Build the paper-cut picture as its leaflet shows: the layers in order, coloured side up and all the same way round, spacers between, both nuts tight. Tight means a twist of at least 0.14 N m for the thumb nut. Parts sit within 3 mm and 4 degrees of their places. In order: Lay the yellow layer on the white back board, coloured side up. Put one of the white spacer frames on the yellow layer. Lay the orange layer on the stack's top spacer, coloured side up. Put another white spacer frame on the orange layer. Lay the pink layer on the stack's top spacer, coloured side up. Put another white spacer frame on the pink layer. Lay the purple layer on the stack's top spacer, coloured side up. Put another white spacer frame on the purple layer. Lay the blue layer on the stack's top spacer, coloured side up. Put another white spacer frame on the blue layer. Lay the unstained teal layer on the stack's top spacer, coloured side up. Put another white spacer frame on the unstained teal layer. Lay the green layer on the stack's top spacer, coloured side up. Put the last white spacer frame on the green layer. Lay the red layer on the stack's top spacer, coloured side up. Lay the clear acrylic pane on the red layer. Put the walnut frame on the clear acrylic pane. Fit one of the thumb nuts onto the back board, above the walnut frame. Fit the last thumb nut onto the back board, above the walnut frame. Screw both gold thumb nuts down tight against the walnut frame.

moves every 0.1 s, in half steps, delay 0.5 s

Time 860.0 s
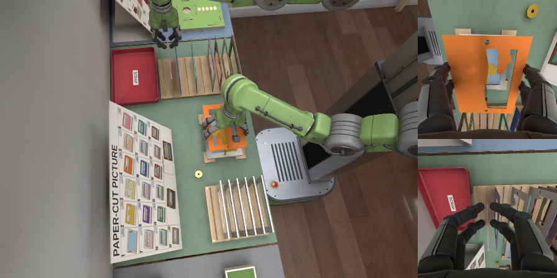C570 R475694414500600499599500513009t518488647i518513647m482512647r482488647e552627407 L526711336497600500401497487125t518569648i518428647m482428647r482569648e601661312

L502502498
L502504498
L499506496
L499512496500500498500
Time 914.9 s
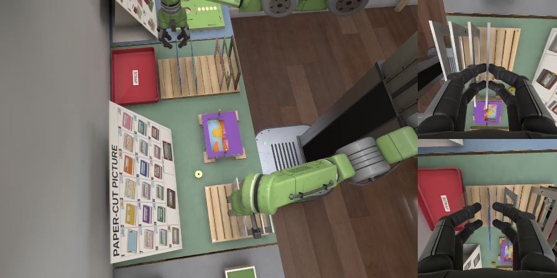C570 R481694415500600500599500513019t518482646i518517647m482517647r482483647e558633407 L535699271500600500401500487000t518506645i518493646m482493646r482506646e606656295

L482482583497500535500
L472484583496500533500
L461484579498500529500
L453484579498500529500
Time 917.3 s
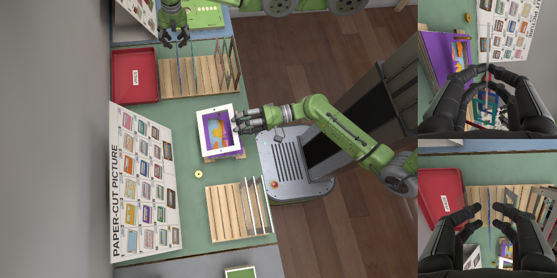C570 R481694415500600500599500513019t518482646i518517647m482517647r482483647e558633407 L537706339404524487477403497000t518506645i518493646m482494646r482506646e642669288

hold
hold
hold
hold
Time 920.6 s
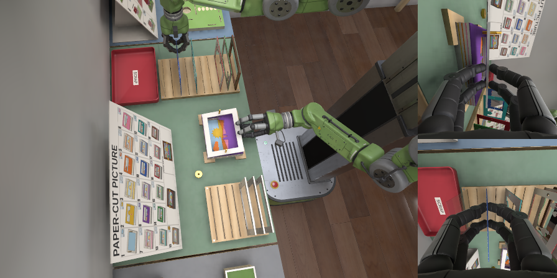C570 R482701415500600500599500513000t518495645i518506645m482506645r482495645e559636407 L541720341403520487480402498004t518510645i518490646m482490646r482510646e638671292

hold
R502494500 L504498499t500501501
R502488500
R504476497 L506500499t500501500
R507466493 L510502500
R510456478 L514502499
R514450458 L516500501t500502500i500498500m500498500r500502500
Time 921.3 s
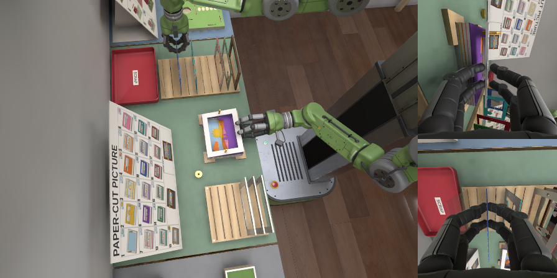C570 R482701415500600500599500513000t518495645i518506645m482506645r482495645e559636407 L541720341403520487480402498007t518511646i518488647m482488647r482512647e638671292

R519446441 L518496500t500507500i500492500m500492500r500507500
R522444428 L520492500t500513500i500487500m500487500r500513500
R525448420 L518492498t500516500i500483500m500483500r500517500
R526456415 L513492493t500517500i500482500m500482500r500518500
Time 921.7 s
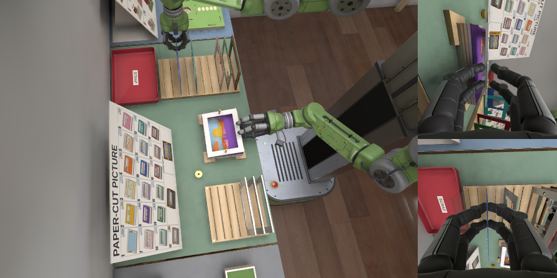C570 R483695414500600500599500513000t518495645i518506645m482506645r482495645e560635406 L542720341403520487480402498009t518513647i518488647m482488647r482513647e638670291

R528468407 L513486485500500502500t500517500i500481500m500481500r500519500
R531476400 L516478478501500504500t500517500i500481500m500481500r500519500
R536484407 L518476478499500504500t500518500i500481500m500481500r500519500
R543488420500500498500 L516474480499498506500t500518500i500481500m500481500r500518500
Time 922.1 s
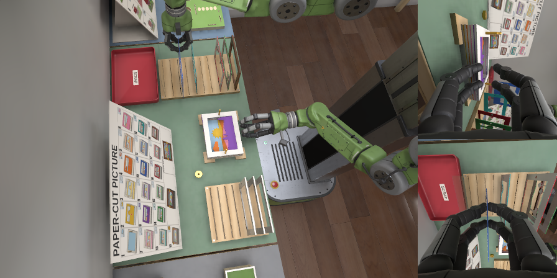C570 R486685403499600500599501513000t518495645i518506645m482506645r482495645e563634402 L545719342403520487480402498022t518520647i518482647m482481647r482519647e638670289

R561494447 L511472484500498508500t500518500i500482500m500482500r500518500
R576496472 L505468487498500511500t500517499i500482499m500482499r500518499
R588498491 L502466491498500511500t500515499i500482498m500482498r500518498
R593500498 L501464494498500513500t500516496i500482495m500482495r500518495
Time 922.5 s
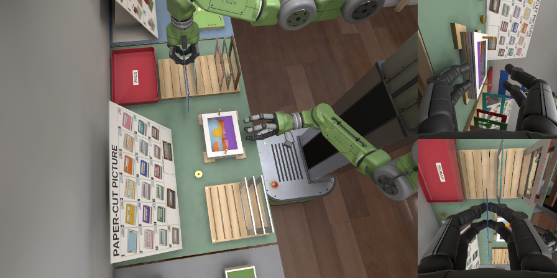C570 R492678384499600500599501513000t518495645i518506645m482506645r482495645e567632394 L548717339403519487481402497066t518541647i518460647m482459647r482541647e639669285

R592502500e578504515 L497468496498500513500t500513496i500487495m500487495r500514495e503498495
R584500500 L493472504500500510500t500508496i500492496r500508496
R561500500 L487476515499500506500t500504498
R537502501 L483478528499500504500
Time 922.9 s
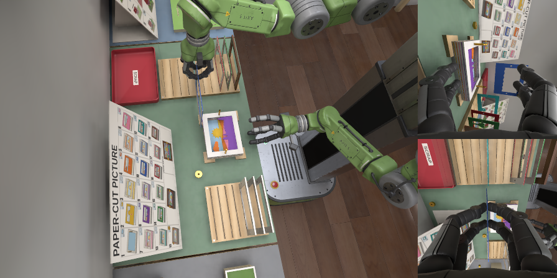C570 R504677371499600501599501513000t518495645i518506645m482506645r482495645e576635390 L550711335402514487486401498112t518565647i518436647m482436647r482564647e641668281

R516502501 L480482535499500504500m500499499
L479484537
L477482537500500502500
L479482537500500502500
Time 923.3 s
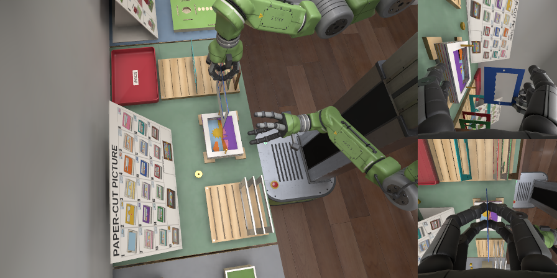C570 R524676371499600500599501513000t518495645i518506645m482506645r482495645e596637393 L549703335401506487495400499126t518582642i518418642m482418642r482582642e642668281

L481480538499500504500
L481480538
L482484534500500502500
L484486530500500502500
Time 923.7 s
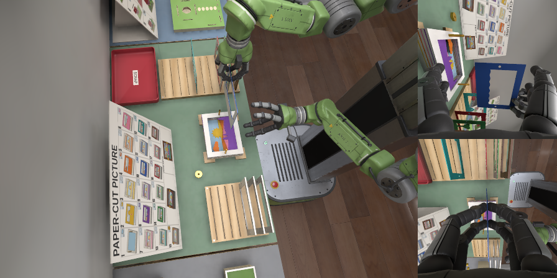C570 R527677370500600500599500513000t518495645i518506645m482506645r482495645e597637394 L545699341401503487497400499126t518583642i518417642m482417642r482583641e640669285

L488488523
L495492513
L499494506
hold
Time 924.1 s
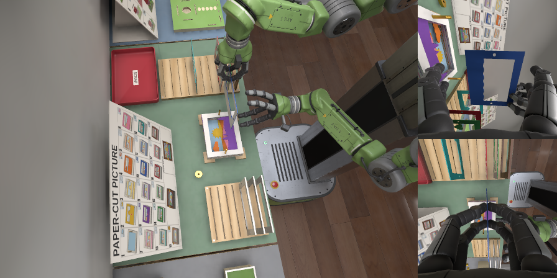C570 R527677371500600500599500513000t518495645i518506645m482506645r482495645e597637394 L540695350401501487499400500126t518583642i518417642m482417641r482583641e635671294

hold
R502498500 L502500500
L500500500
L494498499500500502500
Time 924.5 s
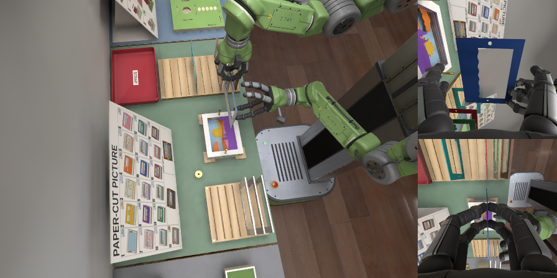C570 R527677371500600500599500513000t518495645i518506645m482506645r482495645e597637394 L537693354401500487500400500126t518583642i518417642m482417641r482583641e634671297

L487498498501502504500t500496502i500503502m500502501r500498501
L477498498499502504500m500503501
L469496498t500491504i500512505m500511505r500489505
L471496498500500502500t500498501i500502501m500503502r500497502
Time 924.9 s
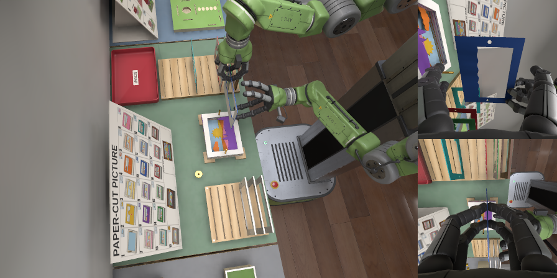C570 R527677371500600500599500513000t518495645i518506645m482506645r482495645e597637394 L537693354401500487500400500126t518583642i518417642m482417641r482583641e634671297

L481498498t500496501i500509503m500506502r500494502
L492500500t500502499i500497499m500498500r500502500
Lt500502499m500497499r500502499
Lt500503499i500495498r500503499
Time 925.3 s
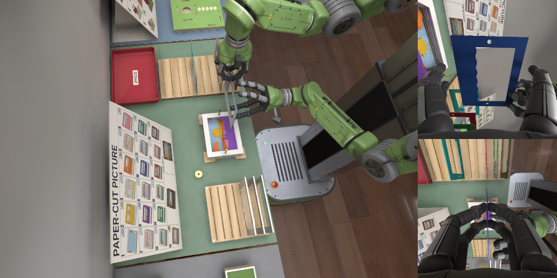C570 R527677371500600500599500513000t518495645i518506645m482506645r482495645e597637394 L533693354401498488502400500126t518580643i518420643m482419642r482581642e633671299

Lt500497502i500506502m500501501r500499501
Lt500491503i500511502m500507503r500493503
Lt500493503i500510502m500512503r500489503
Lt500491501i500506501m500511502r500489502
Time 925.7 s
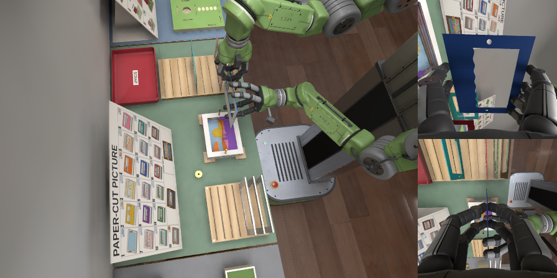C570 R527677371500600500599500513000t518495645i518506645m482506645r482495645e597637394 L529693354401497488503400500126t518577645i518425645m482423644r482577645e632671301

Lt500497502i500510504m500505502r500496502
Lt500490503i500523505m500514505r500486505
Lt500483505i500534505m500525506r500475506
Rt500527482r500539470 Li500531504m500523505r500474506
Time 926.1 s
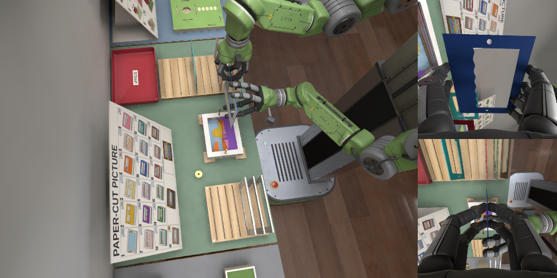C570 R527677371500600500599500513000t518495645i518506645m482506645r482495645e597637394 L529693354401497488503400500126t518573646i518430646m482425646r482575646e632671301

Lr500474506
Li500529505
Lm500521505
hold
hold
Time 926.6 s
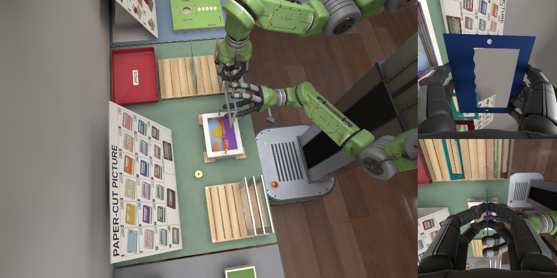C570 R527677371500600500599500513000t518495645i518506646m482506645r482494645e597637394 L529693354401497488503400500125t518573647i518432647m482431648r482572646e632671301

L502498500
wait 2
Rt500516491i500475485m500476486r500524486
Rt500502499i500497499m500497499r500503499
Rt500499500i500501500m500501500r500499500
Rt500499500i500501500m500501500r500499500
Rt500499499i500501499m500501499r500499499
Rt500498499i500501499m500502499r500499499
Rt500491500i500509500m500509500r500491500
Rt500485501i500515501m500515501r500483501
Rt500488501i500513501r500486501 L502498500
Rt500494501r500493501
Rm500503500
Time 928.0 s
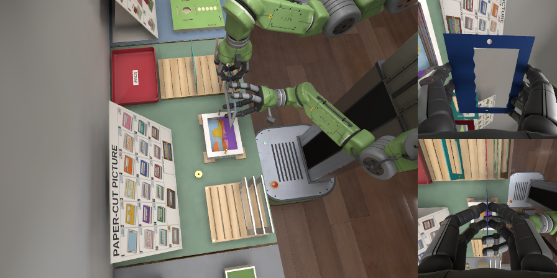C570 R527677371500600500599500513001t518492645i518509646m482508646r482492646e597637394 L529693354401497488503400500125t518572647i518431647m482431648r482572647e632671301

hold
Rt500499500
hold
hold
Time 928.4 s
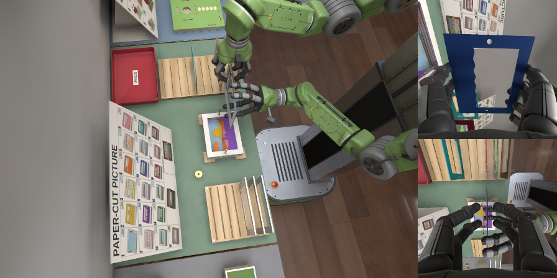C570 R527677371500600500599500513026t518479646i518520646m482520646r482479646e597637394 L529693354401497488503400500125t518572647i518431647m482431648r482572647e632671301

hold
R503498504
R502498510
R499498527
R495498548 L502498498501500496500
R490500563t500504500i500495500m500496500r500505500 L502498491502500487500
R483504569 L503498483502500477500
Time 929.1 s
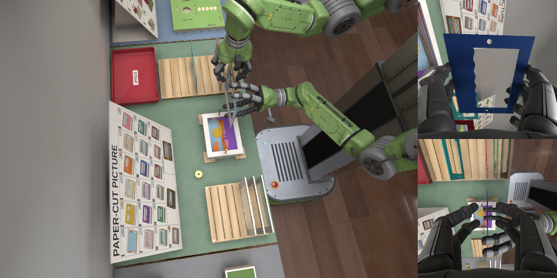C570 R527677371500600500599500513031t518477646i518523647m482523646r482477647e597637394 L529693354401497488503400500125t518572647i518431647m482431648r482572647e632671301

R469512569t500504500i500495500m500496500 L502500477502500469500
R455524568i500496499r500504499 L501498475504500467500
R446532568t500508497i500487495m500488496r500513495 L501498475505500466500
R442534567t500501500i500498500m500499500r500502500 L500498478505500466500
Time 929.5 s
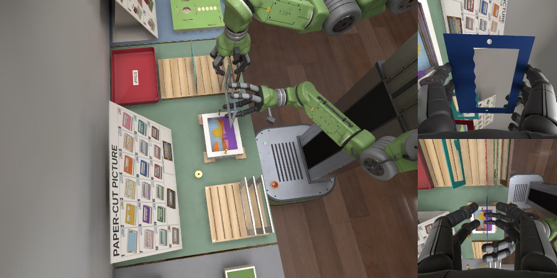C570 R526677380500600500599500513029t518478646i518523647m482522646r482478647e598637396 L529692353401502487498400499125t518572647i518431647m482431648r482572647e633671300

R442534567t500505499i500492498m500492498r500508498 L500498478503500465500
R444534564t500497501i500506502m500504502r500494502 L501498475503500465500
R445532562t500498501 L501498473505498464500
R447532560i500506502 L501498475505498464500
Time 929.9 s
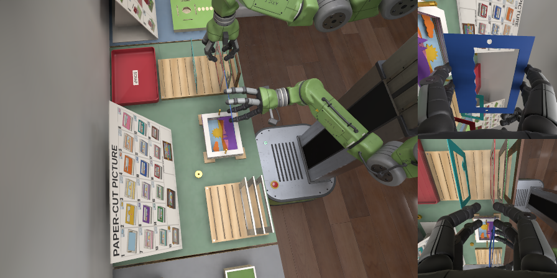C570 R517681395501600500599499513016t518483646i518515645m482517646r482485645e591638399 L529693348404525488475403497125t518572647i518431647m482431648r482572647e637670295

R455526552i500503501 L500502478503500465500
R470518535 L496506482505500462500
R485508517 L495508487505500462500
L496512489505500464500
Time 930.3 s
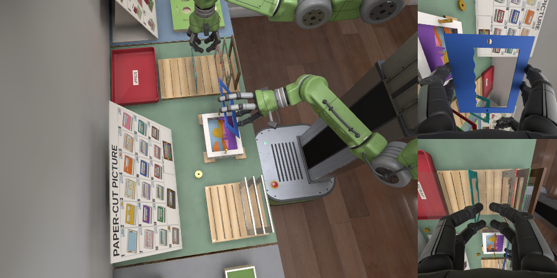C570 R504689409501600500599499513015t518484646i518514645m482515646r482486646e579639404 L529694343414550489451413493125t518572647i518432647m482431648r482572647e638669296

L494516491504500467500
R502498498 L494516491503500465500
L494514491505500464500t500482504i500530504m500520504
L492516491505500464500
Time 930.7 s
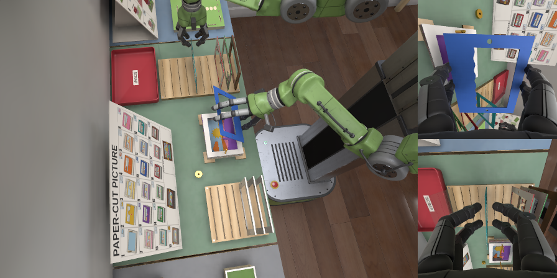C570 R497694417501600500599499513019t518483646i518517646m482517646r482483646e572639407 L528696339431572491429430491125t518572647i518432647m482431648r482572647e633668301

L492518491505498462500
L492518491503498463500
L495518493504500467500
L495520493504500469500
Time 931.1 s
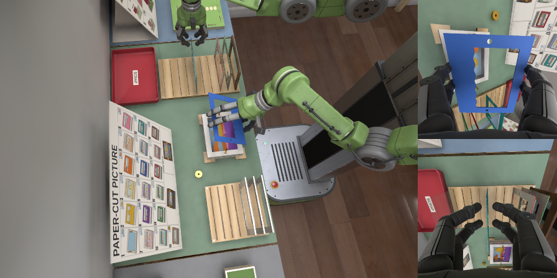C570 R496694417500600500599500513019t518483646i518517646m482517646r482483646e572639407 L527700337451587494414451489125t518572647i518432647m482431648r482572647e624667307

L496522493504500469500
L497526496504500471500
L500526498504500477500
L500518498502500487500
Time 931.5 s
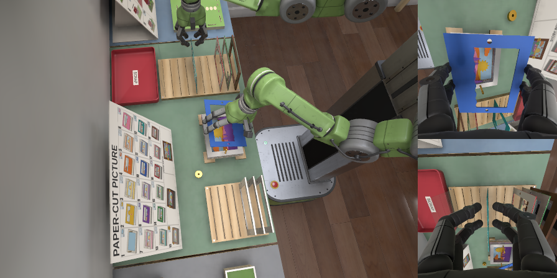C570 R496694417500600500599500513019t518483646i518517646m482517646r482483646e573639407 L526705336476597497404476488124t518572647i518432647m482431648r482572647e611664311

L502508498501500494500
hold
hold
hold
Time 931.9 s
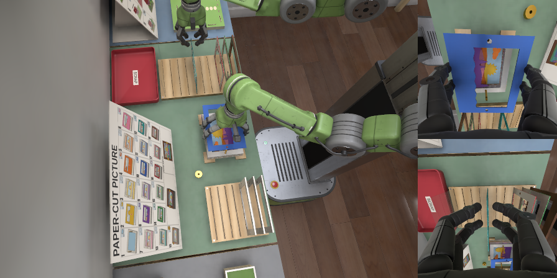C570 R496694417500600500599500513019t518483646i518517646m482517646r482483646e573639407 L526710335497600500401497487124t518572647i518432647m482431648r482572647e600660313

hold
L502502500
L502506500
L502510500498498502500
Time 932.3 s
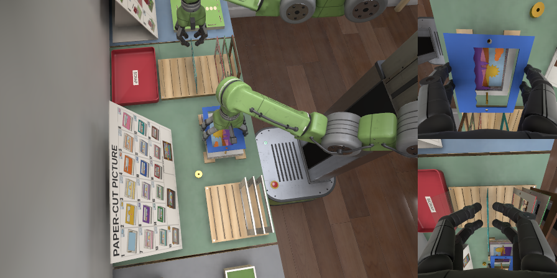C570 R496694417500600500599500513019t518483646i518517646m482517646r482483646e573639407 L526712335500600500401500487124t518572647i518432647m482431648r482572647e599660313

L504512499
L504516499
L504518497500500502500
L502524498
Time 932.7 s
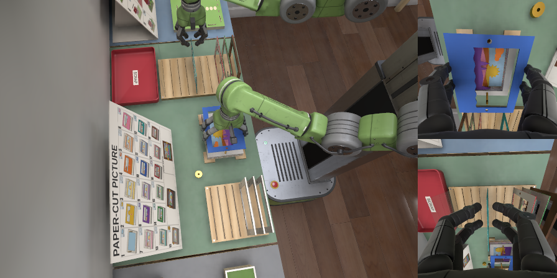C570 R496694417500600500599500513019t518483646i518517646m482517646r482483646e573639407 L526712335500600500401500487124t518572647i518432647m482431648r482572647e599660313

L502530498
L502534500
L502532500
L502524500
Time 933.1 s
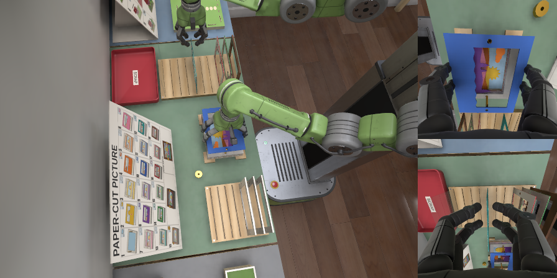C570 R496694417500600500599500513019t518483646i518517646m482517646r482483646e573639407 L526716335499600499401499486124t518572647i518432647m482431648r482572647e600661313

L504512497t500486504i500523504m500515504r500481505
L504506497t500496501i500508502m500505501r500494502
Lt500501500i500499500m500499500r500501500
Lt500501500r500501500
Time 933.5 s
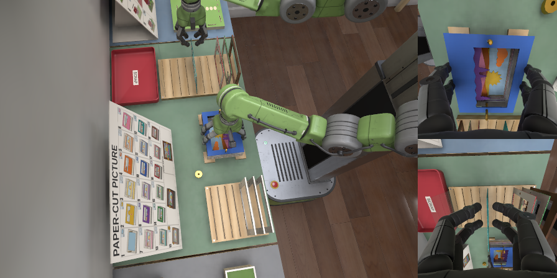C570 R496694417500600500599500513019t518483646i518517646m482517646r482483646e573639407 L526723335499600499401499486124t518572647i518432647m482431648r482572647e600662313

Lt500502500i500499501m500499500r500501500
Lt500502500i500499501m500498500r500502500
Lt500505498i500494498m500494498r500505498
Li500494497m500494497r500505497
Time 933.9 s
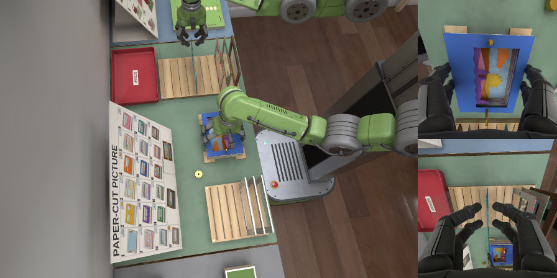C570 R496694417500600500599500513019t518483646i518517646m482517646r482483646e573639407 L526725335498600499401498486126t518573646i518430647m482429647r482573646e600662312

Li500494497r500503498
L502500500r500501499
Lt500500499
hold
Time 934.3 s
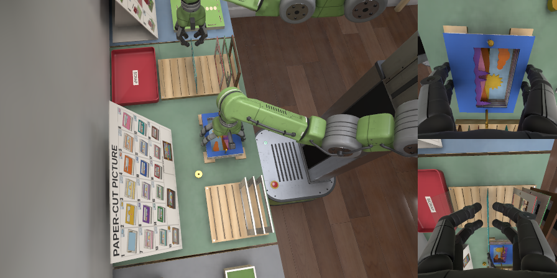C570 R496694417500600500599500513019t518483646i518517646m482517646r482483646e573639407 L526725335499600500401498486126t518576646i518428647m482427647r482576646e600662312

hold
hold
hold
L502494498
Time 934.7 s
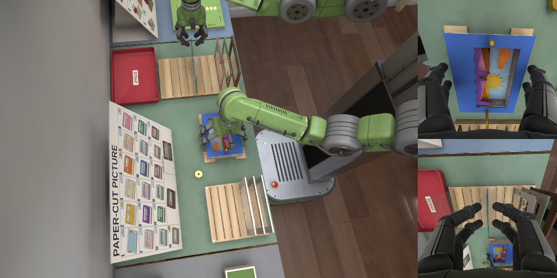C570 R496694417500600500599500513019t518483646i518517646m482517646r482483646e573639407 L526725335499600500401498486126t518579644i518422644m482422644r482579644e601662312

L502488498t500496502i500503501m500502501r500497501
L503472495500500498500t500490503i500508503m500507503r500492503
L504456491502502498500t500488503i500511503m500511503r500489503
L504442479i500509502m500510502r500491502
L507434466i500511500m500511500r500489500
L514432450i500511500m500511500r500488500
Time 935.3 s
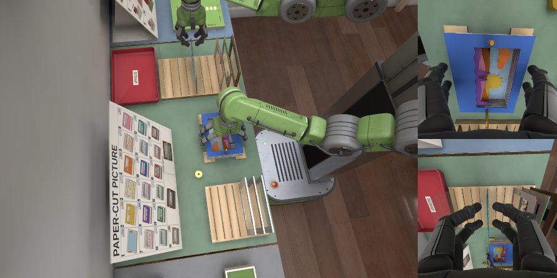C570 R496694417500600500599500513019t518483646i518517646m482517646r482483646e573639407 L526725335498600500401498486126t518579643i518421644m482422644r482579644e601662312

L518432437t500495500i500511500m500511500r500489500
L521436431t500492500i500511500m500512500r500488500
L521440431t500491500i500511500m500512500r500488500
L521444433t500491500i500511500m500511500r500488500
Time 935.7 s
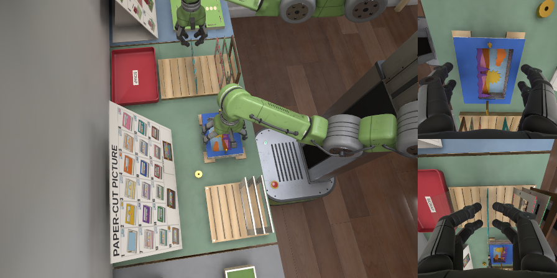C570 R496694418500600500599500513019t518483646i518517646m482517646r482483646e573639407 L526714332499600500401499487118t518567647i518432647m482433647r482568647e601661311

L519452433t500492500i500511500m500512500r500488500
L520466429t500492500i500512500m500512500r500488500
L520480427t500491500i500512500m500512500r500488500
L518494429t500490500i500512500m500512500r500488500
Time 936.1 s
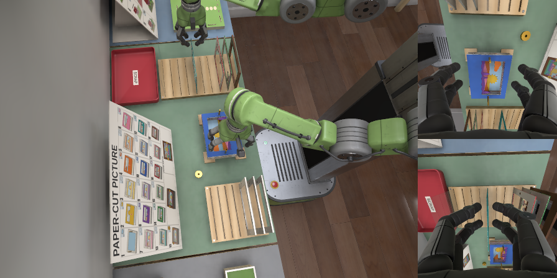C570 R496694417500600500599500513019t518483646i518517646m482517646r482483646e573639407 L530700319499600501401499487097t518560647i518447647m482447647r482553647e605658307

L519502431t500490500i500512500m500512500r500488500
L519504431t500491500i500512500m500512500r500488500
L518504429t500488500i500513500m500513500r500488500
L518504429t500488500i500513500m500513500r500487500
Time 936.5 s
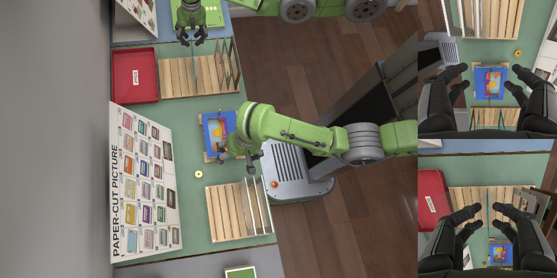C570 R496694417500600500599500513019t518483646i518517646m482517646r482483646e573639407 L534691305499600501401499487073t518550647i518460647m482461647r482538647e608654303

L517504433t500487500i500511500m500507500r500494500
L518504437t500487500i500506500m500506500r500494500
L515504444t500487500i500504500
L513502461t500497498i500506498m500506498r500494498
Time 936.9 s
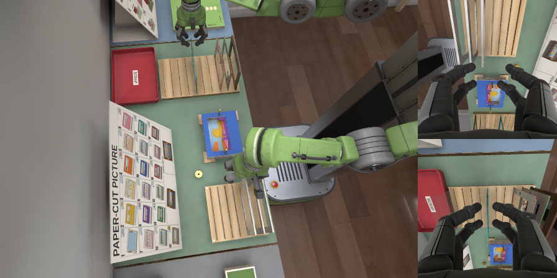C570 R496694417500600500599500513019t518483646i518517646m482517646r482483646e573639407 L537692290499600501401499487047t518537647i518474647m482475647r482524647e611654299

L508500478t500493497i500513495m500513495r500487495
L504500491t500498500i500501500m500501500r500499500
Lt500492499i500506498m500506498r500494498e500478500
Lt500489496i500511494m500512494r500488494e500478500
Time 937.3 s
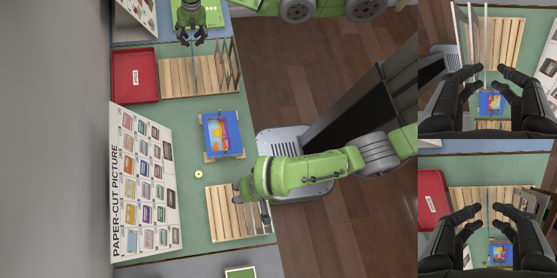C570 R496694417500600500599500513019t518483646i518517646m482517646r482483646e573639407 L541693276499600501401500487019t518521647i518486647m482485647r482515647e612654297

Lt500501500i500496501m500496501r500503501
Lt500503502i500491503r500506502
L500504500
Re498502500 L500512502e502492502
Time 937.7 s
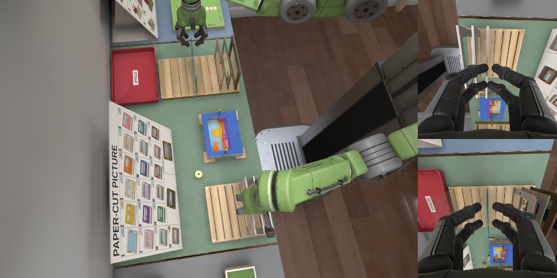C570 R496694417500600500599500513019t518483646i518517646m482517646r482483646e573639407 L542693271499600500401500487004t518514645i518494644m482493645r482507645e612654296

L502522502500498500500r500502501
L502528502
R504500499 L502526500
L502516500
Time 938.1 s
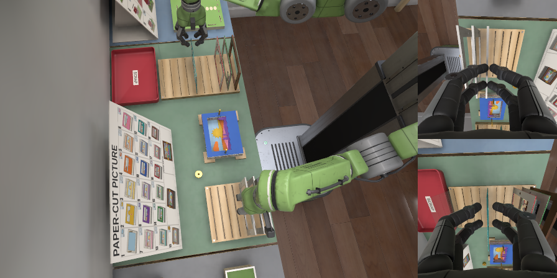C570 R496694417500600500599500513019t518483646i518517646m482517646r482483646e573639407 L542693271500600500401500487004t518512645i518492645m482491645r482509645e612653296

L502508500
hold
hold
Lt500497500i500502500m500502501r500497500
